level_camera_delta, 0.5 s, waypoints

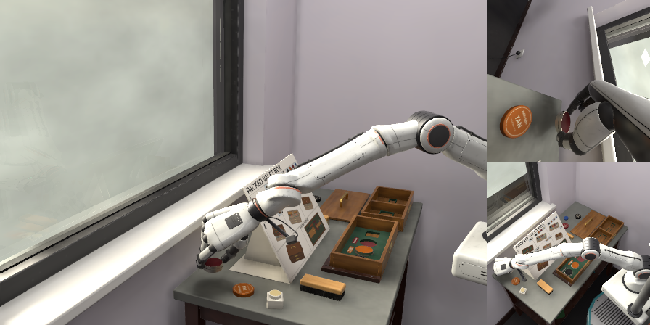R -78 630 1223, -31 82 49, -86 -1 -52, 29, tips 21 32 176, 22 102 178, 9 62 90, -14 58 81, -31 59 73. Base. Camera 703, 0 27 96, 100 -1 0

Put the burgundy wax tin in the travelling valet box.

R501388500500500500486t501509498i501492498m500502499r500501499l501500500 B500500500
